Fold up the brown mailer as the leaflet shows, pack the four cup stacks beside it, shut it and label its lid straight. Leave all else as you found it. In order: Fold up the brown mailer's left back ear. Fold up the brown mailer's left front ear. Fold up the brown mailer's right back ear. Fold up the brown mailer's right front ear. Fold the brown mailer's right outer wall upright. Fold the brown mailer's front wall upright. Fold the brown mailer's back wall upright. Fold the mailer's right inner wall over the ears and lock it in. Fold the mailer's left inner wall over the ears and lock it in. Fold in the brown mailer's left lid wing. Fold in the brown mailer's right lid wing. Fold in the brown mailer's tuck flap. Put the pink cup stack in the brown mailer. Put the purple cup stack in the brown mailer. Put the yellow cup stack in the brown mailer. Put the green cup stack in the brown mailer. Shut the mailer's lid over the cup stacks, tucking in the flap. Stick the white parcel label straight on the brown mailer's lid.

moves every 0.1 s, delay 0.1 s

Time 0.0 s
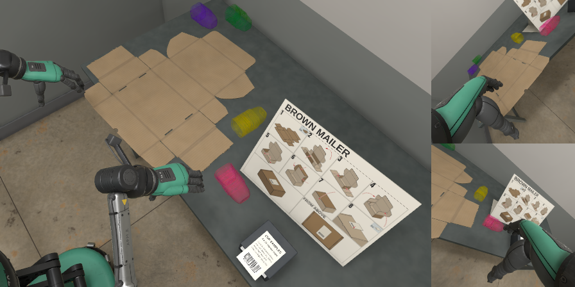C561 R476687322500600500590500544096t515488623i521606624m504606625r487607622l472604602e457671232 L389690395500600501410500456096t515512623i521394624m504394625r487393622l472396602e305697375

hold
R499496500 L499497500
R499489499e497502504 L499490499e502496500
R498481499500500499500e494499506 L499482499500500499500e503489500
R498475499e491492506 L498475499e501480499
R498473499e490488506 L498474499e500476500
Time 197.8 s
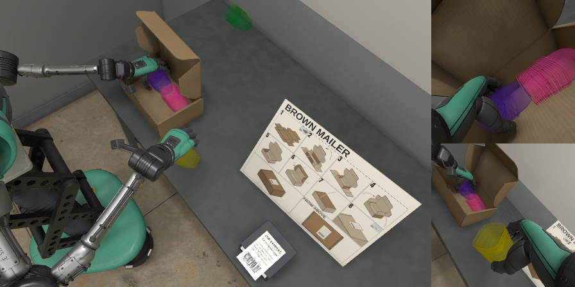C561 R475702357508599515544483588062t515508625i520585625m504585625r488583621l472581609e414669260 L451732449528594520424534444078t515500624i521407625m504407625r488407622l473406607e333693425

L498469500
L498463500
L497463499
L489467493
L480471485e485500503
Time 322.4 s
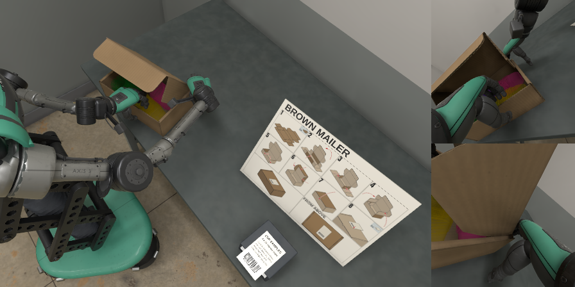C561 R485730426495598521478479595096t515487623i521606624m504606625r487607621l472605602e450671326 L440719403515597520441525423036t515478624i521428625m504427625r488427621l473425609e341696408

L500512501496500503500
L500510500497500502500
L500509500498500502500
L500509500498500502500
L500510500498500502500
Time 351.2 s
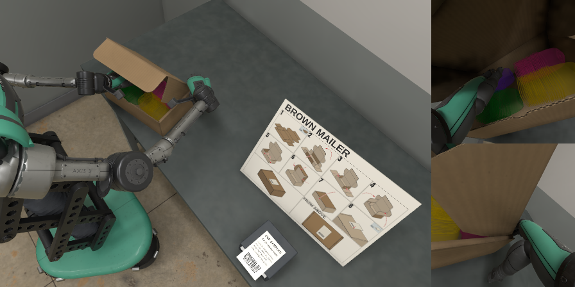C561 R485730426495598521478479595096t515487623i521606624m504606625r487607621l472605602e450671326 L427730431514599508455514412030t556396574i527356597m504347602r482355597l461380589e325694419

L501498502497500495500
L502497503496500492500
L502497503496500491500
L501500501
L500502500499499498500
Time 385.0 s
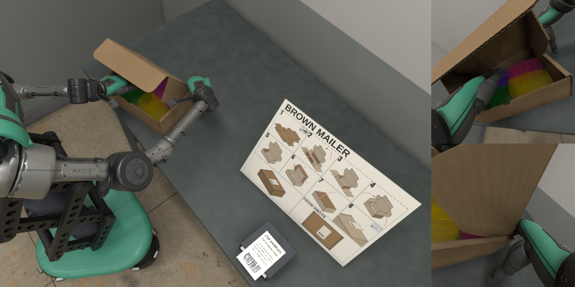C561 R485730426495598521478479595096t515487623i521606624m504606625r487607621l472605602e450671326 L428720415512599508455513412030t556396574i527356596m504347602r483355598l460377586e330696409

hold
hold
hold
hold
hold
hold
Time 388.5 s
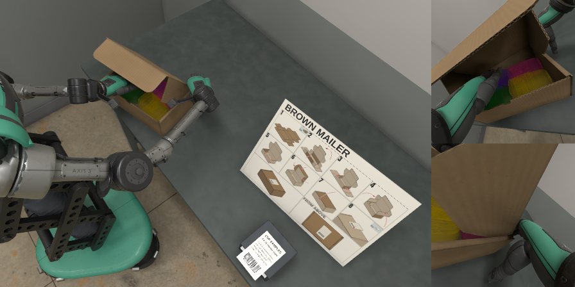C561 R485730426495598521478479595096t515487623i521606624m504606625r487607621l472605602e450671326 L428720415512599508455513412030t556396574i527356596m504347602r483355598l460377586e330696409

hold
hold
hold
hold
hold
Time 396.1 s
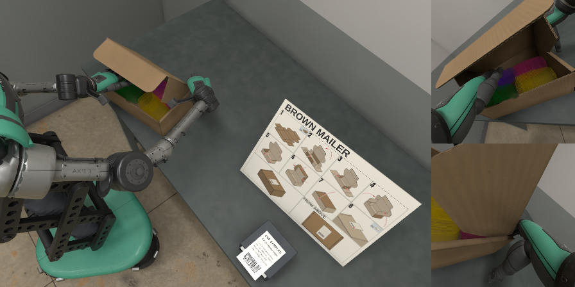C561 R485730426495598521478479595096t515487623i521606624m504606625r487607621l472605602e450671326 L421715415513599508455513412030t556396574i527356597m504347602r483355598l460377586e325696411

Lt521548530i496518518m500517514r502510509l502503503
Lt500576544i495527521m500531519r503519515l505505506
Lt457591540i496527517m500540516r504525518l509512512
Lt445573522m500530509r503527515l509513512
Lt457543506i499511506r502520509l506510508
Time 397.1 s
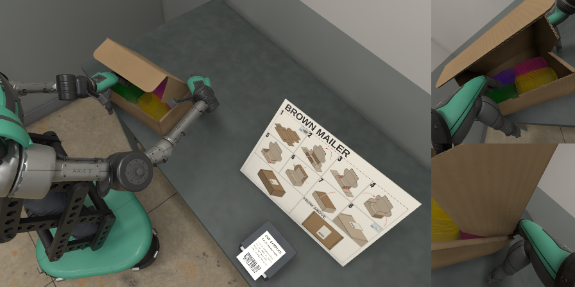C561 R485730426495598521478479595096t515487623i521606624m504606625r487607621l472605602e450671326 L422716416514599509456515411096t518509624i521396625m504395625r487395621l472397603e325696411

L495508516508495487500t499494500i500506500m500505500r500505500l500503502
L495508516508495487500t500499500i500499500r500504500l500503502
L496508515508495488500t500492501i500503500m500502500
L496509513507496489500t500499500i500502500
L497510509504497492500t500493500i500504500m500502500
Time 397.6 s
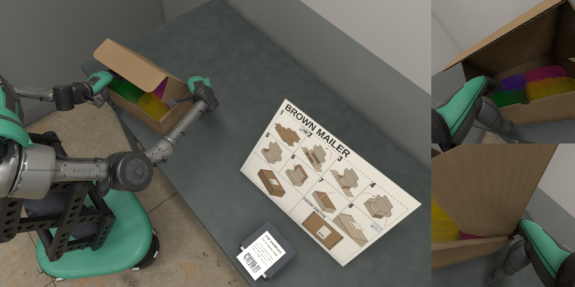C561 R485730426495598521478479595096t515487623i521606624m504606625r487607621l472605602e450671326 L420719424533591525469535412080t515499625i521405626m505404625r487405622l472404607e315694414

L497511505502498496500t500487500i500506501m500503500
L497510503t500502500i500499500m499500500
L497509502
L498506501
hold
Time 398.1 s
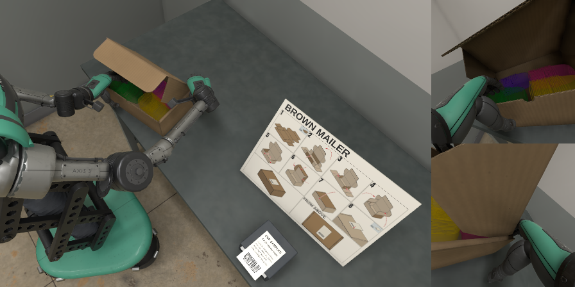C561 R485730426495598521478479595096t515487623i521606624m504606625r487607621l472605602e450671326 L419724427538588528473539412077t515498625i521406626m504406625r487405622l472404607e312693415

L500500500
hold
hold
hold
L500499500
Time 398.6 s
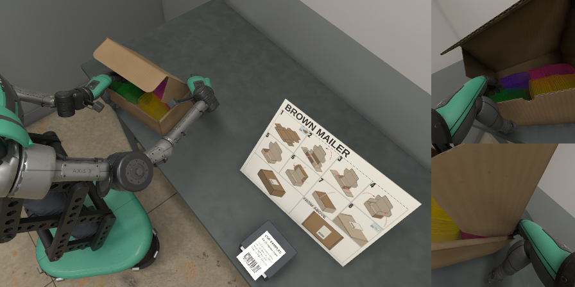C561 R485730426495598521478479595096t515487623i521606624m504606625r487607621l472605602e450671326 L419725427538588528473539412080t515500625i521405626m504406625r487405622l472404607e312693415

hold
L500499501
hold
hold
hold
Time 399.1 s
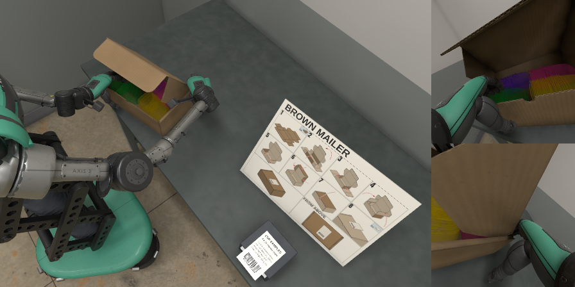C561 R485730426495598521478479595096t515487623i521606624m504606625r487607621l472605602e450671326 L419725427538588528473539412080t515500625i521405626m504406625r487405622l472404607e312693415

hold
hold
hold
hold
L500501500
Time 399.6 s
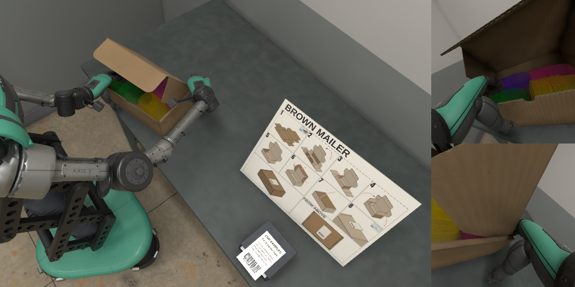C561 R485730426495598521478479595096t515487623i521606624m504606625r487607621l472605602e450671326 L419725427538588528473539412080t515500625i521405626m504406625r487405622l472404607e312693415

L500503499
L500504499
L500504500
L500504500
L500500500
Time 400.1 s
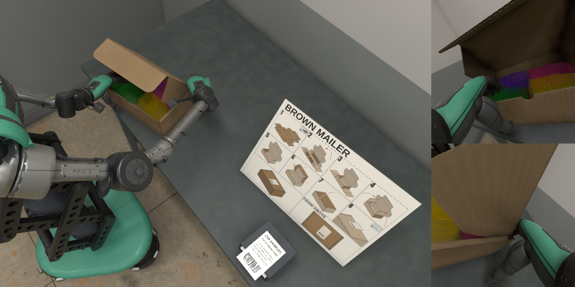C561 R485730426495598521478479595096t515487623i521606624m504606625r487607621l472605602e450671326 L419726427538588528474540412080t515500625i521405626m504405625r487405622l472404607e312693415

Lm500501501
hold
hold
hold
Lm500502500
L500500500
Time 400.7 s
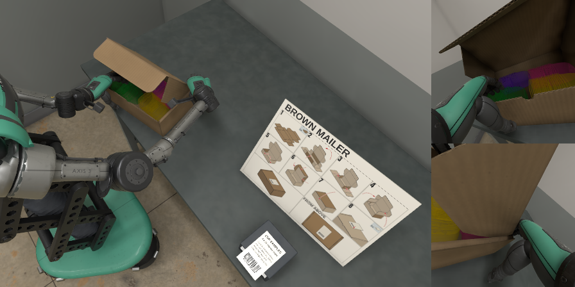C561 R485730426495598521478479595096t515487623i521606624m504606625r487607621l472605602e450671326 L419726427538588528474540412080t515500625i521405626m504405626r487405622l472404607e312693415

L501500499
L502501498m501502500
L504501497
L507501495
L509501493
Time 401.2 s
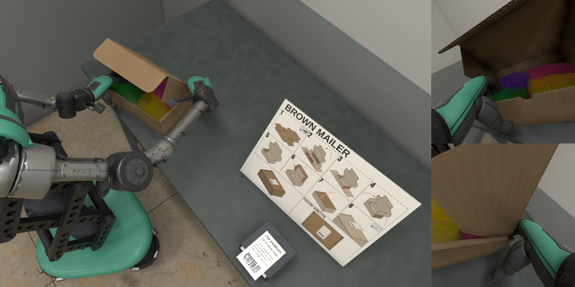C561 R485730426495598521478479595096t515487623i521606624m504606625r487607621l472605602e450671326 L420726426538588528474540412080t515500625i521405626m504405625r487405622l472404607e312693414

L510501492m500502500
L509501493
L508501494
L505501496m499503500
hold
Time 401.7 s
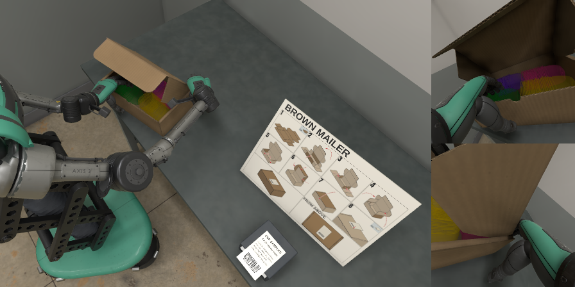C561 R485730426495598521478479595096t515487623i521606624m504606625r487607621l472605602e450671326 L424726423538588529474540412080t515500625i521405626m505405625r487403621l472404607e317695411

Lr500503500
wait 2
L499500501
L499495500t500499500i500502500m500504500r500505500l501510503
L498481497500501501500t500494500i500508500m500509500r500509500
L497468492500503502500t500490500i500511500m500505500r500506500
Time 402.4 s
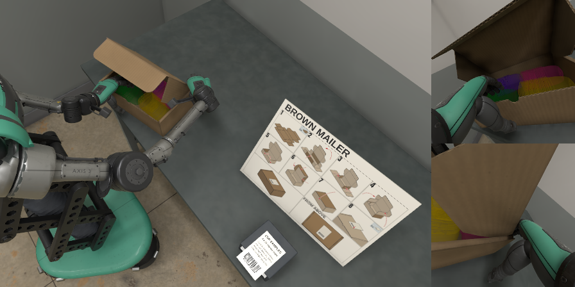C561 R485730426495598521478479595096t515487623i521606624m504606625r487607621l472605602e450671326 L424725422538588528473540412079t515500625i521406626m504407625r487406621l472406607e317695411

L495471483501509505500i500504499m500505500r500506500e498499505
L493481475502514508500t500498499i500504499m500504500r500504500e496498507
L492487472502516510500t500498499i500502500e496498506
L493487471502517511500t500496500i500505501m500502500
L493488470502517511500t500498500i500501500
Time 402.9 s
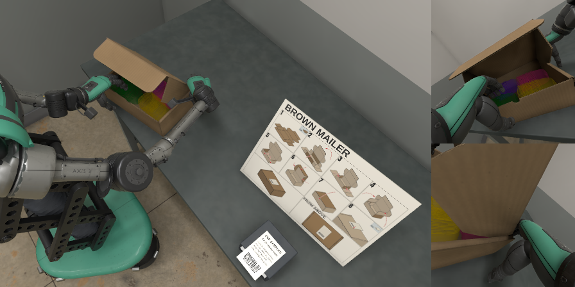C561 R485730426495598521478479595096t515487623i521606624m504606625r487607621l472605602e450671326 L421713413533591524455538419061t515492624i521416625m504416625r487415621l473414610e316695413

L493486471502516510500
L498477475501513509500i500499500
L504467479499508507500
L510455484498503505500e538507483
L514447487497500504500e550505479
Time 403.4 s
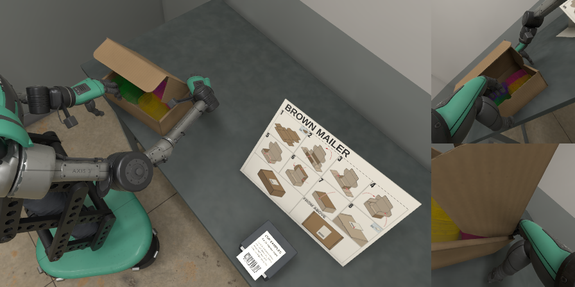C561 R485730426495598521478479595096t515487623i521606624m504606625r487607621l472605602e450671326 L419703399522596520431530434058t515489624i521417625m504416625r487416621l473414610e321696410

L516445489497499504500e558501475
L517447492497498503500e564494483
L522456501498497502500e561488499
L529468511500496500500e551485505
L537482523503495498500e539484517
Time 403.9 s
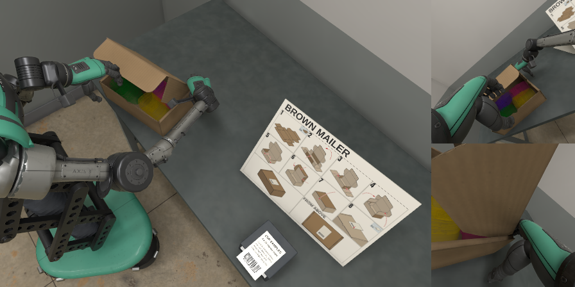C561 R485730426495598521478479595096t515487623i521606624m504606625r487607621l472605602e450671326 L427677394516597515430522432058t515489624i521417626m504416625r487416621l473414610e350695402

L542491530504493496500e532482532
L545495534505493495500e529477541
L543498534504493495500e523478535
L532506527504495496500e510488521
L519514517504497496500
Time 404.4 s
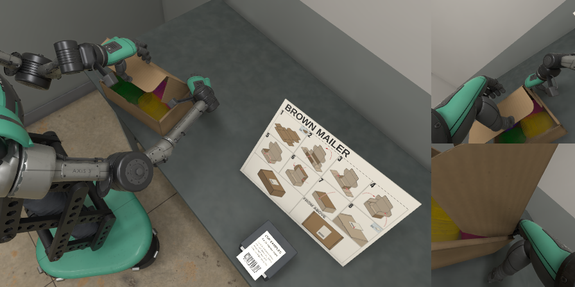C561 R485730426495598521478479595096t515487623i521606624m504606625r487607621l472605602e450671326 L449671409519595524440530426058t515489624i521417626m504416625r487416621l473414610e368684416

L508519508504499496500
L501522502505500495500
L495522494507500494500
L491521489509500493500e479512499
L490521487510500492500e478511498
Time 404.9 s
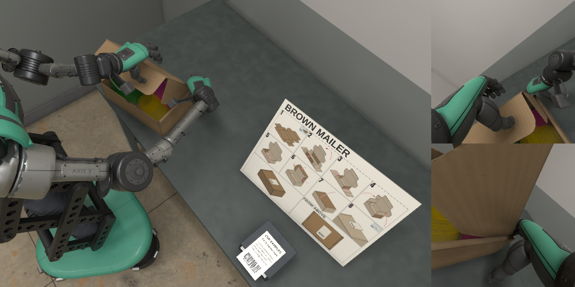C561 R485730426495598521478479595096t515487623i521606624m504606625r487607621l472605602e450671326 L454680413525591533444541428059t515490624i521417626m504416625r487416621l473414610e363686419

L491523488510500492500
L493524491510501493500t499500500
L497524497508501494500t500497500i500503500m500503500r500503500l500501500
L503519505503500497500t500495500i500505500m500505500r500505500l500504500
L508513511500500500500r500505500
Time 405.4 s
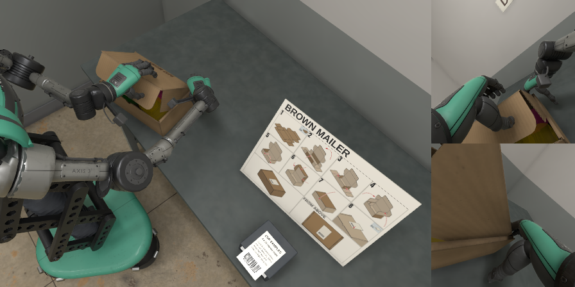C561 R485730426495598521478479595096t515487623i521606624m504606625r487607621l472605602e450671326 L450691408537580547451560437058t515490624i521417626m504417625r487416621l473414610e354690419

L505511507501500500500t500495500i500505500m500505500r500505500
L499512499504500497500m500504500r500504500l500503500
L495514494506500495500i500502500m500501500r500505500l500506500
L494514494507500495500t500495500i500502500
L494514494507500495500t500493500i500504500m500502500r500504500l500505500
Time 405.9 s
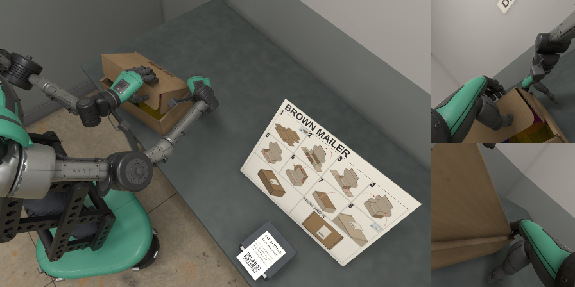C561 R485730426495598521478479595096t515487623i521606624m504606625r487607621l472605602e450671326 L451698409540577550453564440046t515484624i521424626m504423625r487424621l473421610e352691420

L495513494506500495500r500504500l500504500
L497510496504500497500t500502501i500501500m500502500r500499500l500498500
L498508497t500505501i500503499
Lt500506501m500504499l500497499
Lt500505500i500507499m500506499
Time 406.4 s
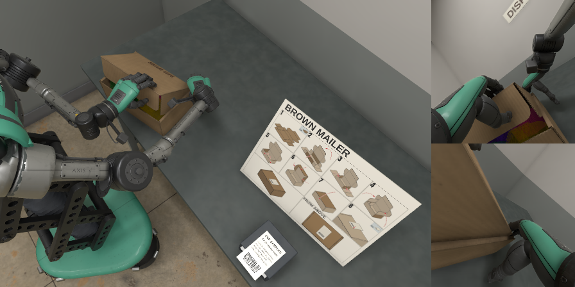C561 R485730426495598521478479595096t515487623i521606624m504606625r487607621l472605602e450671326 L449701407545569557458573446045t515479624i521420626m504420626r487421622l473423610e350691419

Ri501499500 Lt500497499i500503499m500503499r500501500l500502500
Lt501491498i500505499
Lt501485498i500508499m500505499r500502500
Ri500501500 Lt502479496i500513499m501508499l500501500
Ri499501500 Lt502479495i500514499
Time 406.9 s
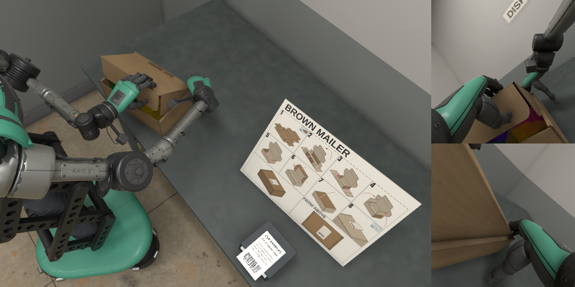C561 R485730426495598521478479595096t515487623i522605624m504606625r487607621l472605602e450671326 L449701407545569557458573446044t515478624i521419625m504419625r487419622l473422609e350691419

Lt501488497m500509499r501504499l500502500
Lt500498499i499509499m500506499r500502500l500501500
Lt499505501i499506499m500504499
Lt499507502i500505500r500501500
Lt499508502i500504500m500503500
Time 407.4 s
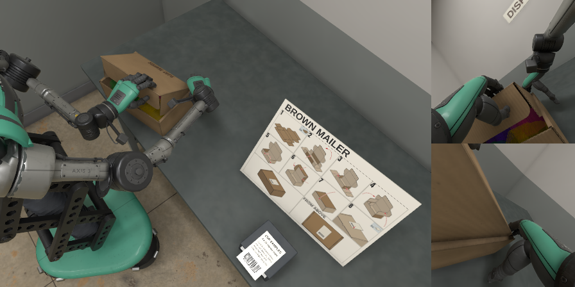C561 R485730426495598521478479595096t515487623i521606624m504606625r487607621l472605602e450671326 L449701407545568557458573446033t515467622i521420625m504420625r487420622l473423609e350691419

Lt500507502i500503500m500503500r500501500
Lt500506501r500501500
Lt500504501
Lt501501500i500506499m500504499
Lt501498499i500507499m500505499
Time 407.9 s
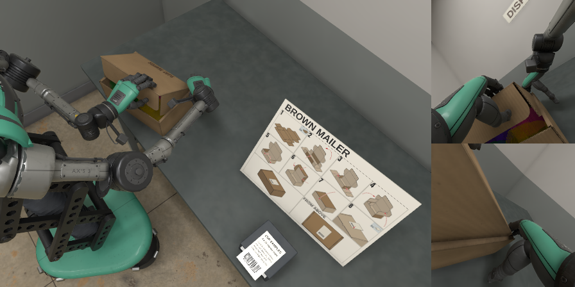C561 R485730426495598521478479595096t515487623i521606624m504606625r487607621l472605602e450671326 L449701407545569557458573446042t515475624i521418625m504419626r487419622l473422609e350691419

Lt501496499i500508499m500506499r500502500
Lt501495499
Lt501493499i500509499m500507499r500503500
hold
Ll500502500
Lt501495499
Lt501496499i500507500m500506499
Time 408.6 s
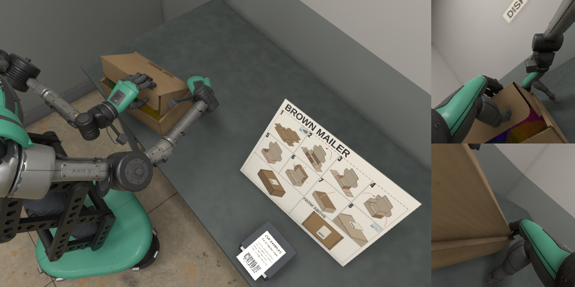C561 R485730426495598521478479595096t515487623i521606624m504606625r487607621l472605602e450671326 L449701407545569557458573446040t515474623i521419625m504419625r487420622l473422609e350691419

hold
Lt501497500
hold
Lt501498500
Li500506500m501505500
Lt501499500m501504500r500502500
Lt501500500i500505500
Lm500504499
Ll500501500
Li500506499m500505499
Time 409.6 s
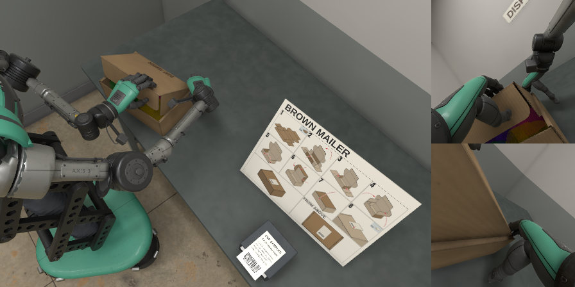C561 R485730426495598521478479595096t515487623i521606624m504606625r487607621l472605602e450671326 L449701407545569557458573446041t515475624i521419626m504419625r487420622l473422609e350691419

Lt501498499i500507499
Lt501497499l500502500
hold
Lt501495499i500508499m500506499
Lt501494499i500509499
hold
Lr500503500
Lt501495499
Lt501496500i499508500
hold
Lt501497500i500507500
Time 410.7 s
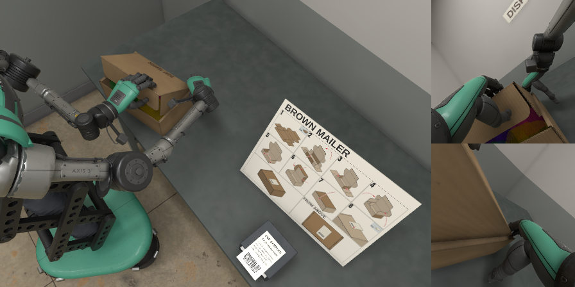C561 R485730426495598521478479595096t515487623i521606624m504606625r487607621l472605602e450671326 L449701407545569557458573446040t515474623i521419625m504419625r487420622l473422609e350691419

Li500506500m500505500
Lt501499500m500504500r500502500
Li500505500
Lt501500500
hold
Lt500501500
Lt500499500i500506499
Lm500505499
Lt501497499i500507499
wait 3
Lt501496499i500508499m500505499
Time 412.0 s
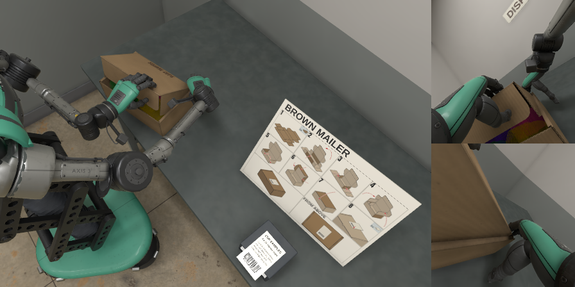C561 R485730426495598521478479595096t515487623i521606624m504606625r487607621l472605602e450671326 L449701407545569557458573446041t515475623i521419625m504419625r487420622l473422609e350691419

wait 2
Lt501495500
Lm500506500
hold
Lt501496499
L500502500498500502500t500499500i500505500m500504500r500501500
L503496503494500505500t500501500l500501500
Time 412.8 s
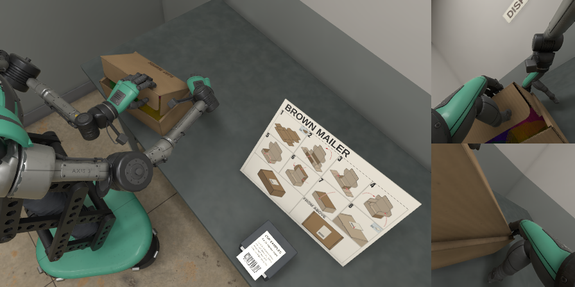C561 R485730426495598521478479595096t515487623i521606624m504606625r487607621l472605602e450671326 L449701407545569557458573446040t515474624i521419625m504419626r487420622l473423609e350691419

L504489504491500506500i500503500m500502500e506498502
L502484502493500505500t500498500i500499500m500499500r500499500l500499500
L499482498t500497500i500498500m500498500l500498500
L497482496498500502500t500498500i500497500m500497500r500497500l500497500
L497481496497500502500t500500499i500498500m500498500r500497500l500497500
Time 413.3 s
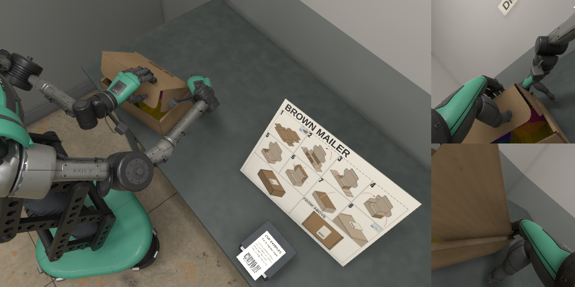C561 R485730426495598521478479595096t515487623i521606624m504606625r487607621l472605602e450671326 L450695407539577550453564439044t515477624i521418625m503418626r487419622l473422609e352691419

Ri501500500 L499479499496500503500t500501500i500497500m500497500r500497500l500497500
L502478501494500504500t500510500i500494500m500495500r500495500l500493500
L503477503493500505500t500515500i500496500m500496499r500497500
L504477504493500506500t501516500i500499500m500499500r500499500l500496500e516494498
L504476505493500506500t500510500i500503500m501503500r500502500
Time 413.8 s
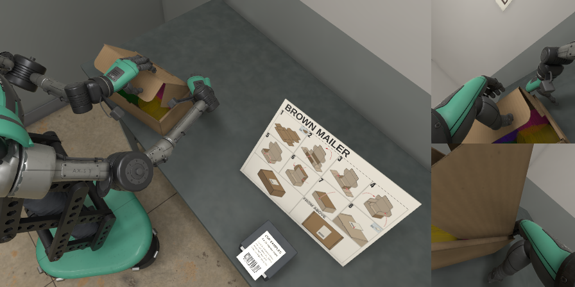C561 R485730426495598521478479595096t515487623i521605624m504606625r487607621l472605602e450671326 L450684407533584542448554434059t515487624i521412625m503413625r487414622l473414609e356690417

L505475506493499505500t500502500i500504500
L506474508493499506500t500498500
L505476508492500506500t500497500
L500480504492501506500e517489504
L492487497494502505500e511491510
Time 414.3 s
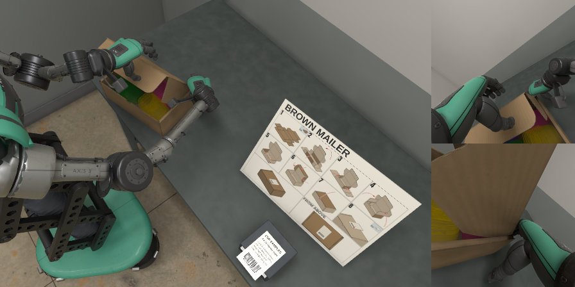C561 R485730426495598521478479595096t515487623i521605624m504606625r487607621l472605602e450671326 L452672411524592530443538427060t515491624i521416625m504416626r487416622l473414609e366686415

L479496487496504504500e496502501
L468504478496505503500
L463508473497505502500e477517484
Ri500501499 L463509472498506502500e473519475
L463509473497506503500e470519470
